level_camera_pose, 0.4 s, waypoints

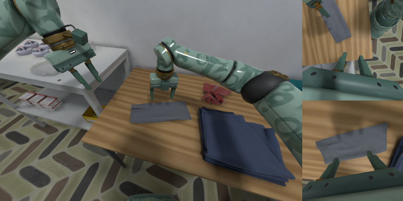R 52 347 349, 0 100 0, 100 0 7, 84. L -208 220 292, 25 97 -6, -56 9 -82, 35. Base. Head 0 47. Camera 1253, 0 73 68, 100 0 0
R513587337500600500600500507084 L448555323525597494444509418035 B500500500 E500500

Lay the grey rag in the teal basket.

R513614335500600500600500508084 L448555323525597494444509418036 E500499
